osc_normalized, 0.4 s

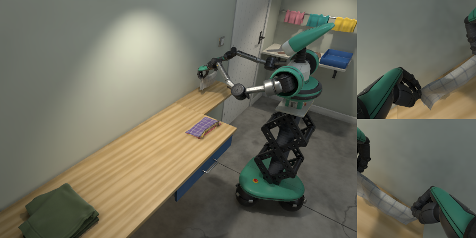R 690 -105 1036, 14 9 -99, 99 2 14, 0, tips 14 44 123, 22 50 125, 4 51 125, -12 47 122, -28 49 110. L 695 95 1036, 14 -8 -99, -99 6 -14, 0, tips 16 -42 122, 21 -56 125, 4 -54 124, -13 -51 122, -28 -53 109. Base. Camera -301 1779 1924, 49 -67 -56, -80 -60 1

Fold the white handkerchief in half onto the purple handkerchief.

[0.000, 0.000, 0.000, 0.000, 0.000, 0.000, 1.00, 0.000, 0.000, 0.000, 0.000, 0.000, 0.000, 0.000, 0.000, 0.000, 0.000, 0.000, 0.000, 0.000, 0.000, 0.000, 0.000, 0.000, 0.000, 0.000, 0.000, 0.000, 1.00, 0.000, 0.000, 0.000, 0.000, 0.000, 0.000, 0.000, 0.000, 0.000, 0.000, 0.000, 0.000, 0.000, 0.000, 0.000, -0.109, 0.261, 0.000]
